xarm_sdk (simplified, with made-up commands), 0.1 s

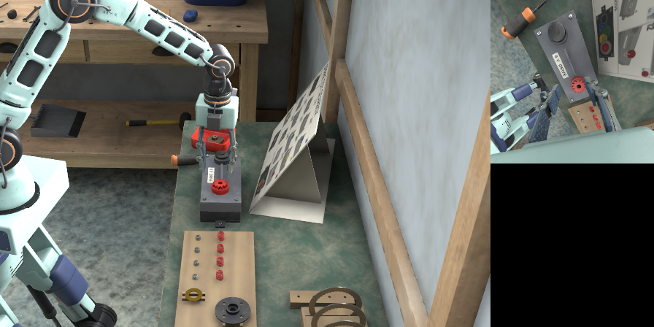R 458 265 132, -1 0 -100, 100 9 -1, 56. Base. Camera 799 -1054 1051, -16 81 -56, 98 22 3
arm.set_servo_cartesian([457.6, 264.8, 132.0, -179.4, 0.0, 95.3])
arm.set_gripper_position(345)
base.move(0.0, 0.0, 0.0)

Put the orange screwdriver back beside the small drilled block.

arm.set_servo_cartesian([432.2, 300.5, 126.5, -179.5, 0.2, 80.7])
base.move(-0.1, 0.2, 0.0)
